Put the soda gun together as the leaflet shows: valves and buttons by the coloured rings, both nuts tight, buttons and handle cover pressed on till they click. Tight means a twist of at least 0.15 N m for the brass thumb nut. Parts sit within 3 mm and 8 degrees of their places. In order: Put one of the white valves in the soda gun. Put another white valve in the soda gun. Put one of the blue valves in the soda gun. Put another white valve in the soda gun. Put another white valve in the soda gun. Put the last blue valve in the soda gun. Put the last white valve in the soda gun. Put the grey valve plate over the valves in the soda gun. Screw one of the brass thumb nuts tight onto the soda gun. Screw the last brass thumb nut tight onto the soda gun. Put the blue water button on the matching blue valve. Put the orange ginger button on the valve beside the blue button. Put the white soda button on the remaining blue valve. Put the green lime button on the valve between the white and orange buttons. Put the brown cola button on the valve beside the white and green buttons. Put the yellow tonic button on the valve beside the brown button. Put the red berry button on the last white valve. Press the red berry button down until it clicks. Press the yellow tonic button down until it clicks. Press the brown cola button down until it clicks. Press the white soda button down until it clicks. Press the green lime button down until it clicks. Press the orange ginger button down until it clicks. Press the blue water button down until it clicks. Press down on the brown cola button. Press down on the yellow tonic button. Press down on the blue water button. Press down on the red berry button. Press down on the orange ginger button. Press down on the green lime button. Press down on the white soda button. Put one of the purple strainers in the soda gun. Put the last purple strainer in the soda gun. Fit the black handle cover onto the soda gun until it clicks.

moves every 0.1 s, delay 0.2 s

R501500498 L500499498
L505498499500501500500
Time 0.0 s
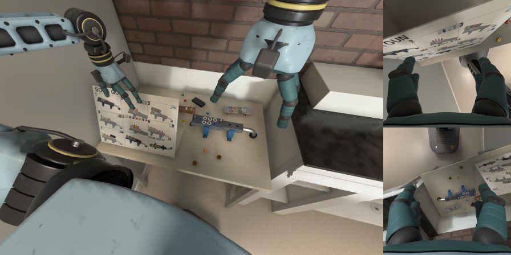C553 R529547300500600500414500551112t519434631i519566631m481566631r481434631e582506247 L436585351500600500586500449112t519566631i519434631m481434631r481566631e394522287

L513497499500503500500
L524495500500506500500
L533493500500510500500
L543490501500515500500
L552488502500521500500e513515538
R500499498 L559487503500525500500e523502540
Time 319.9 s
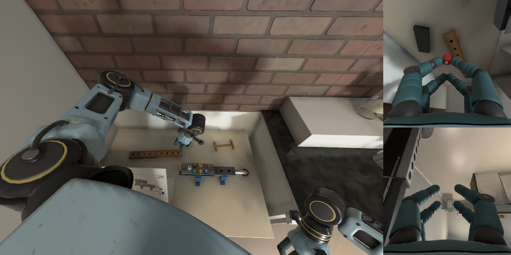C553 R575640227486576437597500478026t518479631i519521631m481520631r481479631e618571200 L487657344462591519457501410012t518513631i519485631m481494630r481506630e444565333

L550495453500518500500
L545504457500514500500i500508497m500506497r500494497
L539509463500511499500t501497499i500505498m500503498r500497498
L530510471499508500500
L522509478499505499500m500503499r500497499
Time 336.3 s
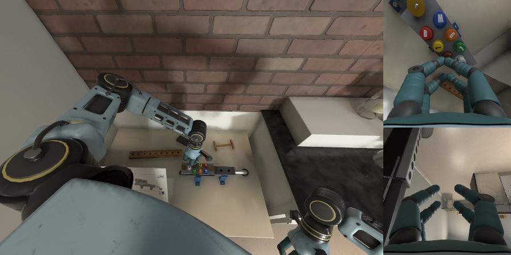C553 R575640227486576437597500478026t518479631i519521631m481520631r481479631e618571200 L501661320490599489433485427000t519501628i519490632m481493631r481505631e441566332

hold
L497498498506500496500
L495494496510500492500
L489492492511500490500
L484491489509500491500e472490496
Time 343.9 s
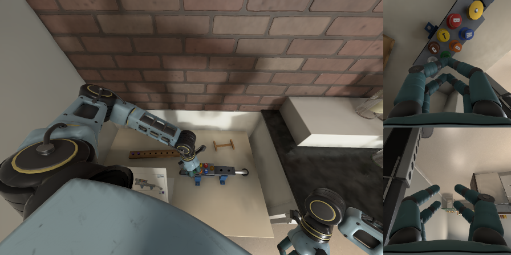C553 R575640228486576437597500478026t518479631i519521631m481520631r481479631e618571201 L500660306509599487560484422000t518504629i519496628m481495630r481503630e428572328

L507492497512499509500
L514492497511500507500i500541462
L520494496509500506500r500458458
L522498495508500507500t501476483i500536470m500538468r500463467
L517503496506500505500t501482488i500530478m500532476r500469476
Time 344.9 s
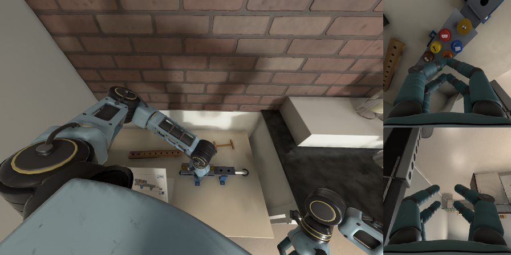C553 R575639227486576437597500478026t518479631i519521631m481520631r481479631e618571200 L507660305495600505561507421000t518504628i519494629m481494630r481505630e444576330

L498513500500500501500t500479487i500533475m500535472r500465471
L498513500t500473480i500540464m500542460r500459459
Lt500473481r500459460
L498511500499500502500i500540465m500542461
L499508499502500505500r500459461
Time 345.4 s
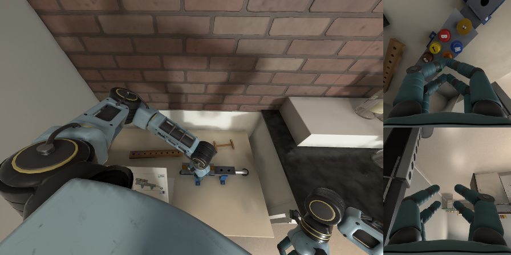C553 R575640228486576437597500478026t518479631i519521631m481520631r481479631e619571201 L508661306496600507561508421000t518503626i519494627m481495629r481504629e446577331

L500505498505500507500t500473482i500541465e521503500
L501504497508500510500r500458461
L500503497508500509500m500542461r500458460
L499503499501500503500
L496502501492500496500t500473482i500543463m500543461r500457460
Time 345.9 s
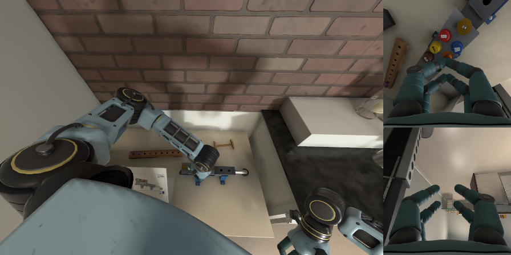C553 R575640228486576437597500478026t518479631i519521631m481520631r481479631e619571201 L508661305491599512561515422000t518502627i519493628m481495629r481504629e450577330

L495502504484501489500
L493502505481501486500t500473481m500543460
L493503506480500485500r500457458
L493503505481500486500
L495503504486500490500t501472479
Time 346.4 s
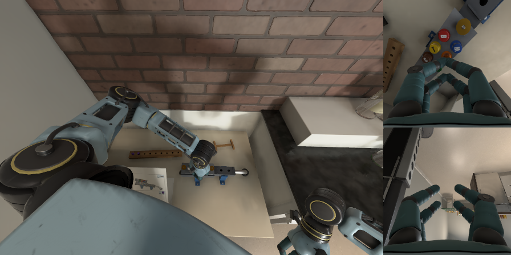C553 R575639227486576437597500478026t518479631i519521631m481520631r481479631e618571200 L507660305498600502561503421000t518502628i519494629m481494630r481503630e445576330

hold
hold
L497504501t500471478
hold
hold
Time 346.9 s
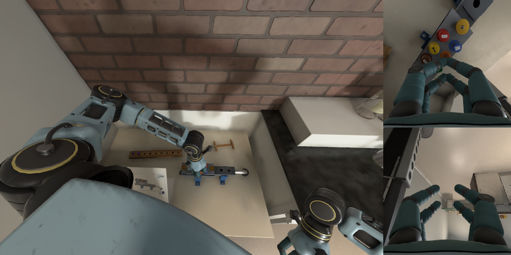C553 R575639227486576437597500478026t518479631i519521631m481520631r481479631e618571200 L507660306509599487560485421000t519503629i519495629m481494630r481503630e435574329

L498499499505499505500
L501495498510499508500t500473480i500539467m500541463r500460462
L507493497511499509500t500478485i500533475m500535472r500466471
L514492496510500507500t500485490i500527482m500528480r500473480
L520494496509500507500t500491495i500519489m500520488r500481487
L521498495509500507500t500497498i500509495m500511494r500490494
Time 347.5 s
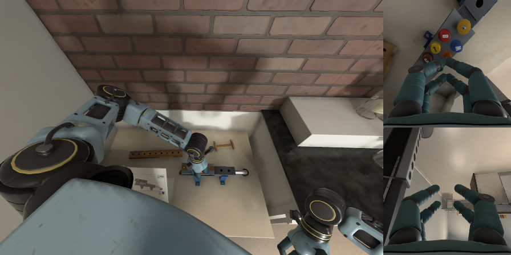C553 R575639227486576437597500478026t518479631i519521631m481520631r481479631e618571200 L507659305503600494561494421000t518503629i519494629m481494630r481503630e439574330

L516503496t500503501i500500499m500501499r500499499
L509507498504500503500i500499500m500501499r500499499
L503510499
L500511500
L498511499t500489494i500519489m500519488r500481487
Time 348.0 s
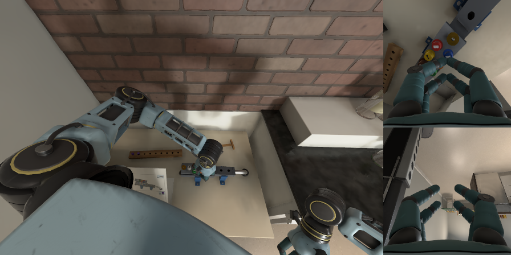C553 R575639227486576437597500478026t518479631i519521631m481520631r481479631e618571200 L513659305495600504561507421000t518506630i519492630m481493630r481506630e450576330

L498513500t500479485i500534473m500534471r500466471
L498513500t500473479i500541461m500541460r500460459
L499512500t500475481i500541463r500460461
Lt500476483m500540462
L499509499499500502500m500541462r500459461
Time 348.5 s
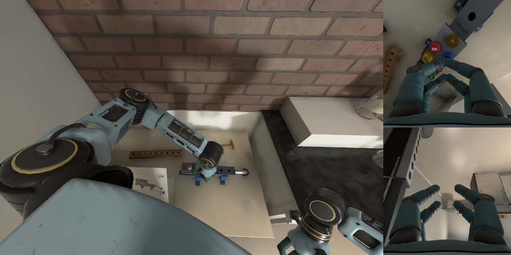C553 R575640227486576437597500478026t518479631i519521631m481520631r481479631e619571200 L515661305496600506561508421000t518502626i519493628m481495629r481504628e452578330

L500507498502500504500t500475483i500542464
L501504497505500507500
L502502496508501509500m500542461
L502502496508501509500i500543463r500459461
L500501498501501503500r500458461
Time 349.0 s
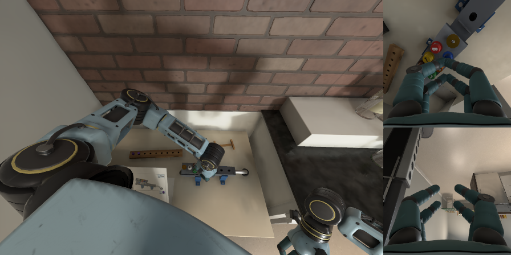C553 R575640228486576437597500478026t518479631i519521631m481520631r481479631e619571201 L515661305494599508561510422000t518501626i519493628m481495629r481503629e454578330

L497501501492500496500t500476483i500544462
L496501503485500489500t500475483m500543461
L495501504481500486500i500545461r500458460
L494502504480500485500m500543460
L494502505481500486500r500457459
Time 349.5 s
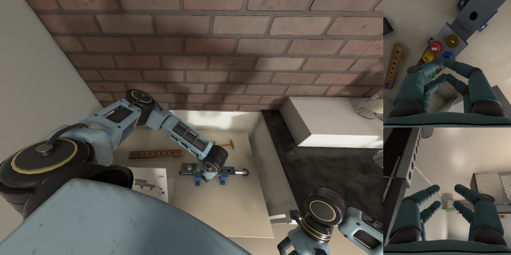C553 R575639227486576437597500478026t518479631i519521631m481520631r481479631e618571200 L514661305491599509561513422000t518500626i519492629m481494630r481503630e455578330

L495503504486500489500t501474481
L497503502t501473480m500543459
hold
Lt500473480
hold
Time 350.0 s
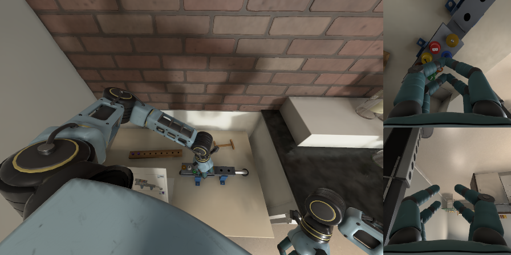C553 R575639227486576437597500478026t518479631i519521631m481520631r481479631e618571200 L514660306507599489561487422000t518501628i519493630m481495630r481503630e441576330

hold
L499499499504500505500
L500494497509500508500t500475482i500541464m500541463r500460462e521497504
L501491497509500508500t500481487i500535473m500535472r500465471
L501489498507500505500t500487491i500529480m500528480r500472479
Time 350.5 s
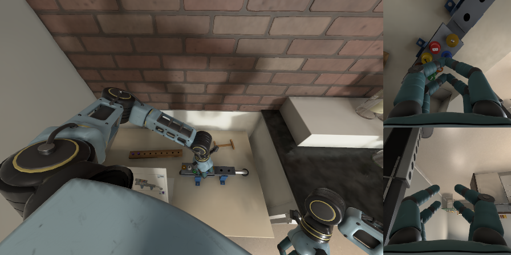C553 R575639227486576437597500478026t518479631i519521631m481520631r481479631e618571200 L514660306507599489561487422000t519501628i519493630m481495630r481503630e441576330

Lt500493495i500520488m500520487r500481487
L499495499t500499499i500511494m500511494r500490494
Lt500504502i500501499m500501499r500499499
Lt500504502m500501499r500499499
Lt500503501r500499499
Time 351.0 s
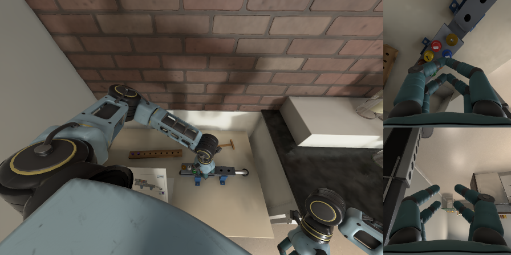C553 R575639227486576437597500478026t518479631i519521631m481520631r481479631e618570200 L514657305501600497561497421000t518503628i519493630m481494630r481504630e446574331

Lt500501500i500501499
L498499499t500495497i500509495m500510494r500490494
L495494501498500503500t500500499i500503498m500503497r500497497
L490489505495500507500t500511501i500491501m500491500r500510500
L484487511491499513500t500518502i500482503m500482502r500520502
L479489515488498518500m500482502r500519502
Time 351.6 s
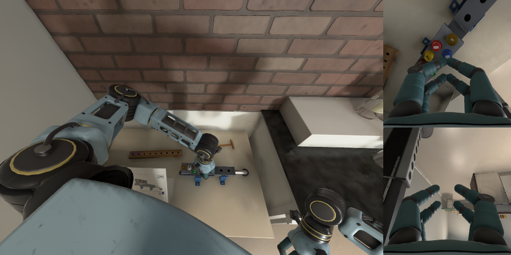C553 R575639227486576437597500478026t518479631i519521631m481520631r481479631e618570200 L513657305501600496561497421000t518506628i519493629m481493629r481505629e446574331

L477495517485498521500t500508501i500490501m500489501r500512501
L477501517485498522500t500502500r500504500
L479506515487498518500t500499500i500499500m500500501
L482508512490498514500i500501500m500501500r500499500
L487507507m500502500r500498500
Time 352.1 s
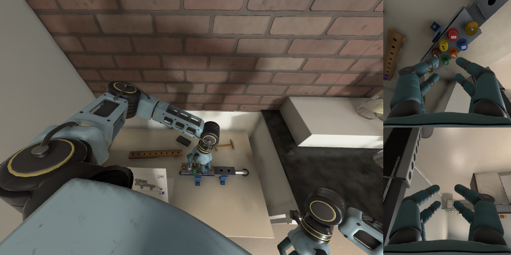C553 R575639227486576437597500478026t518479631i519521631m481520631r481479631e618571200 L506654310479596481563499423030t518523631i519477631m481476631r481524631e447572331

hold
L496502501499500502500i500501500
Lt500499500m500501500
Lm500501500
Lm500501500r500499500
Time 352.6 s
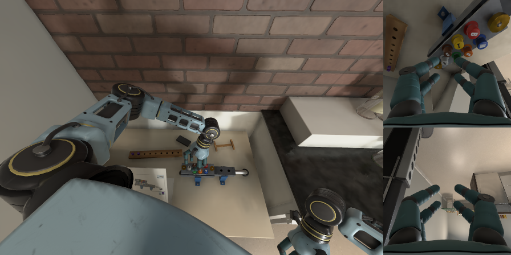C553 R575639227486576437597500478026t518479631i519521631m481520631r481479631e618570200 L501656313468591472565500424028t518522630i519478631m481477631r481522631e449574331

L500501499t500499501i500501500m500501500
L499506499m500501500
L499512499
L499515499
L499514499
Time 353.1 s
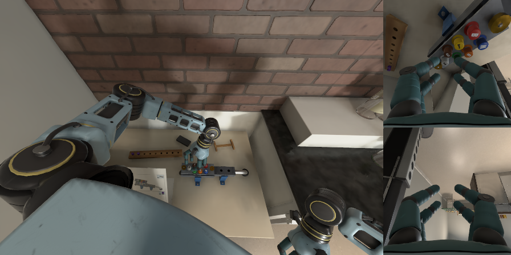C553 R575639227486576437597500478026t518479631i519521631m481520631r481479631e618570200 L501656313467590472565500424026t518521631i519479631m481478631r481521631e450574331

hold
L499505499
hold
hold
hold
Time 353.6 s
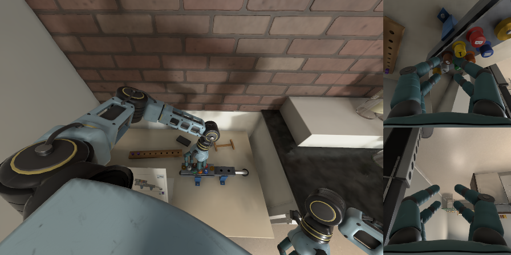C553 R575639227486576437597500478026t518479631i519521631m481520631r481479631e618570200 L501661313467590472565500424025t518521631i519479631m481479631r481521631e451576330

Lt500494500i500505500m500504501r500496501
Lm500504501
Lt500494500i500505500m500505500r500496500
Lt500499500i500505500m500506500r500494500
Li500505500m500506500r500494500
Lt500500499i500505500m500506500r500495500
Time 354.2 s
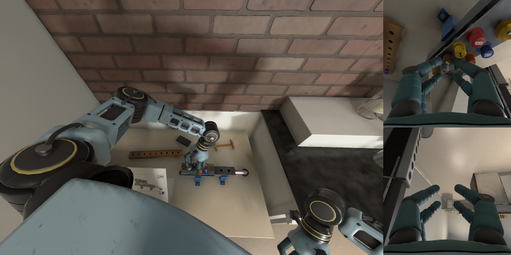C553 R575639227486576437597500478026t518479631i519521631m481520631r481479631e618571200 L501661313467590472565500424016t518516632i519483631m481482632r481518631e451576330

Li500500499m500506500r500494500
Lm500506500r500494500
Lm500506500r500494500
Lm500505500r500494500
Lt500496498i500506498m500505497r500495497
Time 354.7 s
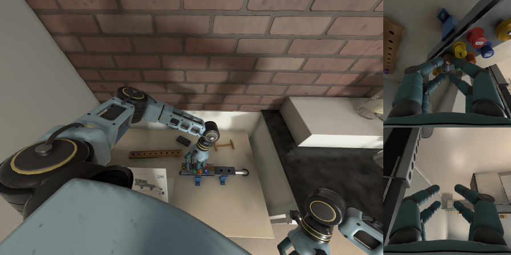C553 R575639227486576437597500478026t518479631i519521631m481520631r481479631e618571200 L501661313467590472565500424015t518517631i519486631m481491632r481510631e451576330

Lt500491497i500513496m500512494r500489494
Lt500487495i500519492m500518489r500483490
Lt500492497i500512495m500511494r500490494
Lt500494498i500509497m500508496r500493496
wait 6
L499499500
L499498500
L499497500
hold
L499497500i500510496m500509496r500491496
